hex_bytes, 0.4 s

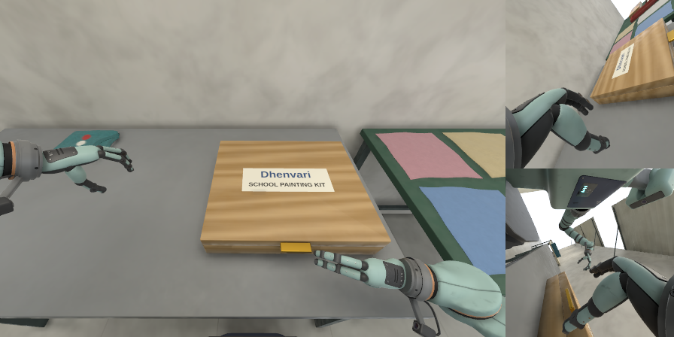R 156 401 122, -70 59 42, -67 -74 -8, 81, tips 12 -11 103, 18 88 105, 3 89 106. L -298 307 266, 17 97 19, -65 26 -72, 53, tips 13 -6 104, 18 -72 105, 3 -72 105. Base. Head 0 35. Camera 508, 0 72 69, 100 0 0

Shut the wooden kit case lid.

63C7DC52E80080080000080080080080080080080080080080080080080080080058E800800800800800800800800800800800800800800
